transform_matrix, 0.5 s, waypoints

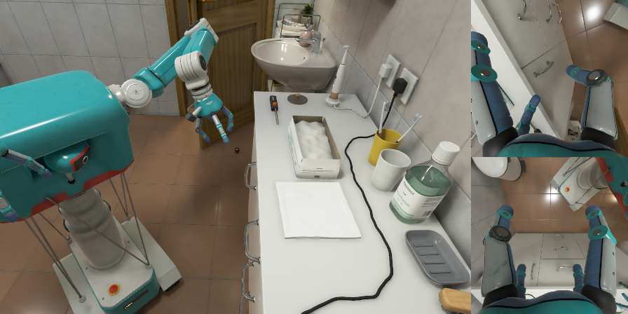R 349 -121 1025, 0 0 -100, 0 100 0, 126, tips 0 -73 123, 72 0 123, 0 72 123, -72 0 123. L 344 402 914, 31 18 -93, -35 -89 -28, 60, tips 0 42 124, 96 0 108, 0 -31 124, -96 0 108. Camera 883 -46 1402, -55 53 -64, 68 73 2
right matrix: -1.000 -0.001 0.002 0.349 -0.001 1.000 0.004 -0.121 -0.002 0.004 -1.000 1.025; gripper: 0.126; thumb: 0.000 -0.073 0.123; index: 0.072 0.000 0.123; middle: 0.000 0.072 0.123; ring: -0.072 0.000 0.123
left matrix: 0.886 -0.347 0.308 0.344 -0.412 -0.893 0.178 0.402 0.213 -0.285 -0.935 0.914; gripper: 0.060; thumb: 0.000 0.042 0.124; index: 0.096 0.000 0.108; middle: 0.000 -0.031 0.124; ring: -0.096 0.000 0.108

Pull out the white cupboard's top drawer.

right matrix: -1.000 -0.001 0.000 0.349 -0.001 1.000 -0.001 -0.190 0.000 -0.001 -1.000 1.026
left matrix: 0.827 -0.388 0.407 0.411 -0.533 -0.771 0.348 0.351 0.179 -0.505 -0.844 0.856; gripper: 0.026; thumb: 0.000 0.022 0.120; index: 0.096 0.000 0.109; middle: 0.000 -0.009 0.117; ring: -0.096 0.000 0.109
